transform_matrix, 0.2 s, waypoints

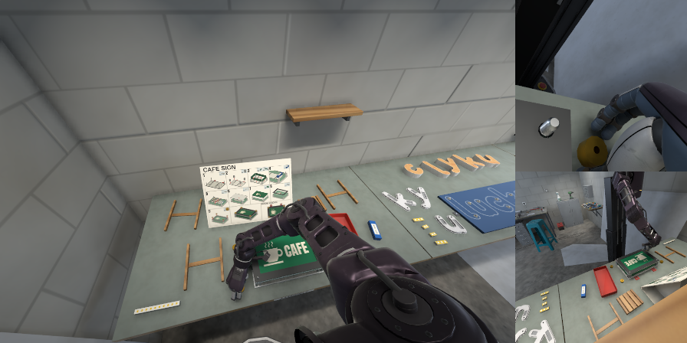R 337 -83 834, 0 0 -100, -65 76 0, 36, tips 13 15 105, 20 64 105, 5 64 105, -8 34 55, -18 33 49. Base. Head -28 42. Camera 125 -41 1607, 66 -35 -67, -47 -89 0
matrix: -0.760 -0.649 -0.002 0.337 -0.649 0.760 0.002 -0.083 0.000 0.002 -1.000 0.834; gripper: 0.036; thumb: 0.013 0.015 0.105; index: 0.020 0.064 0.105; middle: 0.005 0.064 0.105; ring: -0.008 0.034 0.055; little: -0.018 0.033 0.049
base: 0.000 0.000 0.000
head: -0.484 0.732

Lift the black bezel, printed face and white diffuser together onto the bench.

matrix: -0.760 -0.650 -0.002 0.337 -0.650 0.760 0.002 -0.083 0.000 0.002 -1.000 0.844; little: -0.018 0.032 0.050
